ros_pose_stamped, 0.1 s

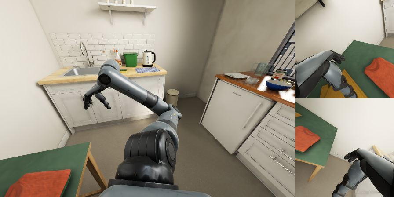R 353 -493 236, 0 0 -100, 100 0 0, 96, tips 17 -13 122, 29 106 123, 6 107 125, -18 107 121. L 497 -45 327, 0 0 -100, -100 0 0, 96, tips 17 13 122, 29 -106 123, 6 -107 125, -18 -107 121. Base. Head -86 32. Camera 57 -89 546, 6 -85 -52, -100 -7 0
right_pose: {position: {x: 0.3534, y: -0.4931, z: 0.2360}, orientation: {x: -0.707, y: -0.707, z: 0.000, w: 0.001}}
right_gripper: {position: 0.0960}
right_thumb: {thumb_x: 0.0168, thumb_y: -0.0127, thumb_z: 0.1219}
right_index: {index_x: 0.0291, index_y: 0.1060, index_z: 0.1235}
right_middle: {middle_x: 0.0056, middle_y: 0.1070, middle_z: 0.1246}
right_ring: {ring_x: -0.0180, ring_y: 0.1068, ring_z: 0.1211}
left_pose: {position: {x: 0.4975, y: -0.0454, z: 0.3266}, orientation: {x: 0.707, y: -0.707, z: 0.000, w: 0.000}}
left_gripper: {position: 0.0960}
left_thumb: {thumb_x: 0.0168, thumb_y: 0.0126, thumb_z: 0.1220}
left_index: {index_x: 0.0291, index_y: -0.1060, index_z: 0.1235}
left_middle: {middle_x: 0.0056, middle_y: -0.1069, middle_z: 0.1246}
left_ring: {ring_x: -0.0180, ring_y: -0.1070, ring_z: 0.1210}
base: {forward: 0.0000, left: 0.0000, turn_left: 0.000}
head: {pan: -1.498, tilt: 0.550}

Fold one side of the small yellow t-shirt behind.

right_pose: {position: {x: 0.3530, y: -0.4933, z: 0.2361}, orientation: {x: -0.707, y: -0.707, z: 0.000, w: 0.000}}
left_pose: {position: {x: 0.4970, y: -0.0457, z: 0.3268}, orientation: {x: 0.707, y: -0.707, z: 0.000, w: 0.000}}
base: {forward: 0.0000, left: 0.0000, turn_left: 0.116}
